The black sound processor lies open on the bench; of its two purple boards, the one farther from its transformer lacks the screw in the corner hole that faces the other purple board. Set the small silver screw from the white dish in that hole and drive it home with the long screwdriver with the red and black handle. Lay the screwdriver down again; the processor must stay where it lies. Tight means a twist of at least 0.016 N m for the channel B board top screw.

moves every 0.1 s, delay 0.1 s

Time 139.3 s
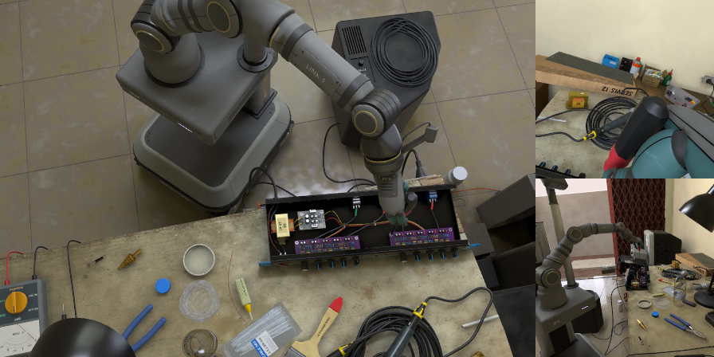C572 R563724312545589493484500401012t509523605i517558606m506537563e485686395

Rt497507499i504493499
Rt503508499i498492499
Rt506508499i495492498
Rt507505500i496495499
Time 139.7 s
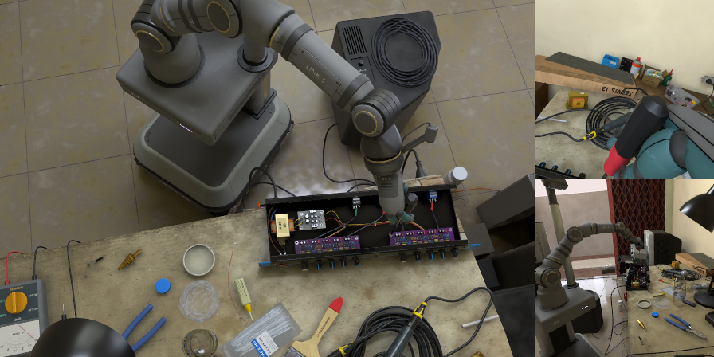C572 R563724312545589493484500401000t501531605i525550605m506537563e485686395

hold
Rt507503499i497496498
Rt507504499i496496498
Rt508504498i495496498
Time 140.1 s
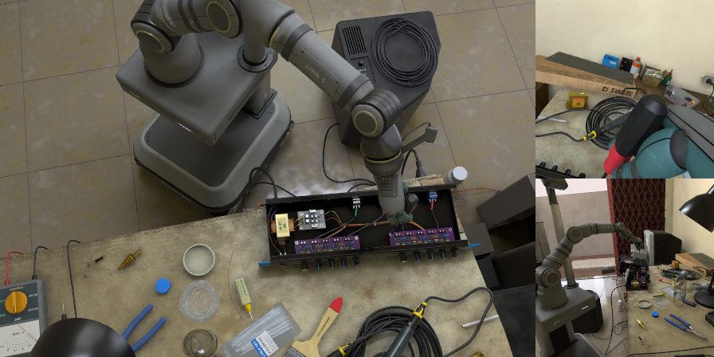C572 R563724312545589493484500401001t504531605i522550606m506537563e485686395

Rt508505498i495496498
Rt508506498i495496498
Rt508507498i496495499
hold
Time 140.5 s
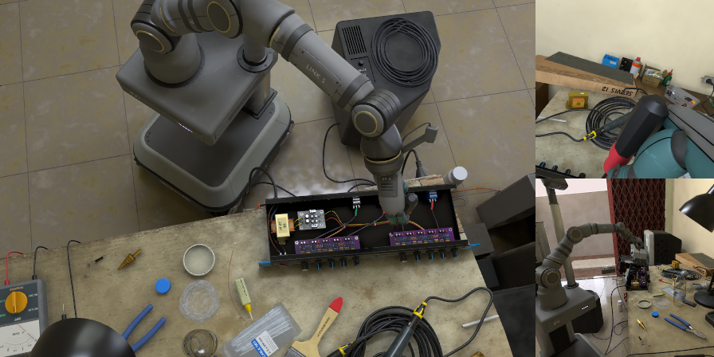C572 R563724312545589493484500401005t508527605i516552605m506537563e485686395

Rt504500499i498502500
Rt503497500i499504500
Rt502496500i499505500
Rt498497500i502504500
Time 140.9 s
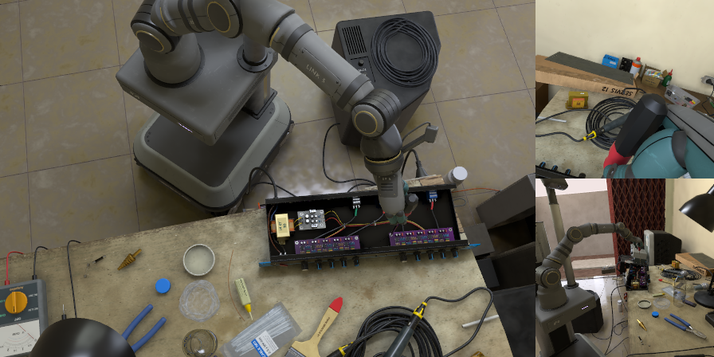C572 R563724312545589493484500401007t513526605i513554606m506537563e485686395

Rt491499500i507501500
Rt487503500i511497500
Rt487506500i511494500
Rt494507500i506493500
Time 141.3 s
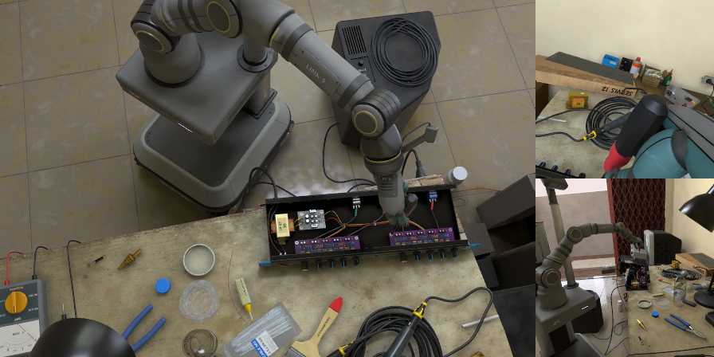C572 R563724312545589493484500401012t509523605i517558606m506537563e485686395

Rt501508499i500493499
Rt506509499i496492498
Rt507506499i495494498
hold
